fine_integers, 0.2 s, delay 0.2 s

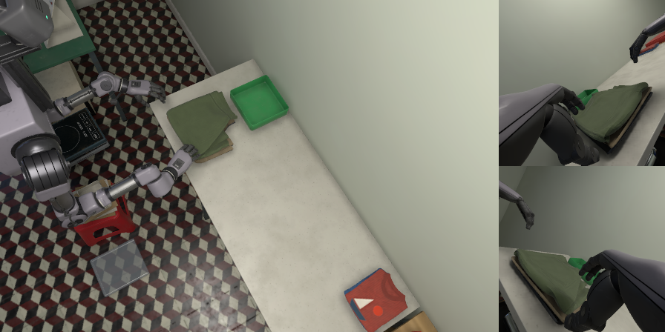R 446 -152 133, 38 32 -87, 79 38 49, 72, tips 15 4 124, 24 91 125, 5 90 125, -15 91 122, -37 87 109. L 446 149 133, 38 -31 -87, -79 37 -48, 71, tips 15 -4 124, 24 -90 125, 5 -90 125, -15 -90 122, -37 -90 109. Base. Camera 292 -809 1641, 23 30 -93, 87 -49 6
44614,-15249,13291,14968,24624,7284,7184,1456,365,12405,2448,9055,12535,500,9043,12501,-1471,9080,12165,-3655,8744,10911,44601,14857,13321,-15041,24579,-7200,7060,1470,-430,12434,2441,-8969,12516,500,-9013,12525,-1466,-9022,12165,-3702,-8966,10886,0,0,0

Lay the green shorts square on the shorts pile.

48247,-17072,17693,16726,25089,5080,9600,1548,-1201,12308,2614,10405,12509,500,10658,12507,-1633,10517,12175,-3928,10013,10412,48212,16772,17675,-16772,25051,-5072,9600,1508,1181,12342,2589,-10484,12425,500,-10623,12530,-1631,-10596,12175,-3956,-10197,10347,3,2,0
